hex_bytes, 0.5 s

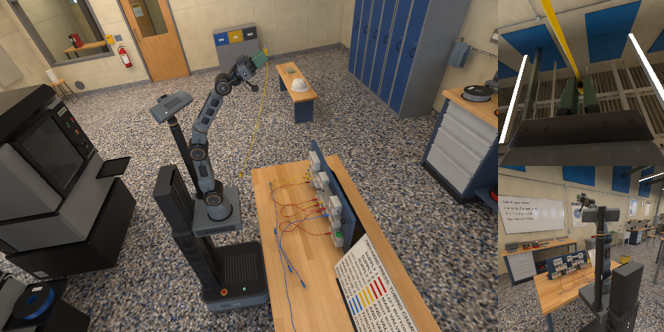R 5 311 987, 91 -41 9, -10 0 99, 12. Base. Camera 1327, -10 65 75, 99 15 0

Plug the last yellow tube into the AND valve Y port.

800800800800800800FFF803800809
